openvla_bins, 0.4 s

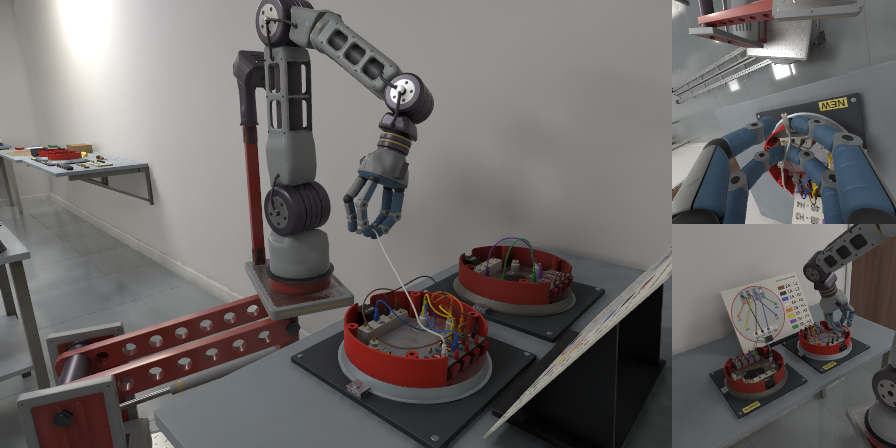R 56 9 822, -31 95 4, 82 25 51, 16, tips 18 -16 147, 18 16 146, -18 6 145, -18 -6 144. Base. Camera 414, -2 -96 -27

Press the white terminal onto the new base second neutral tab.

127 127 129 128 133 130 32 128 128 128 128 128 128 128 128 128 128 128 128 128 128 128
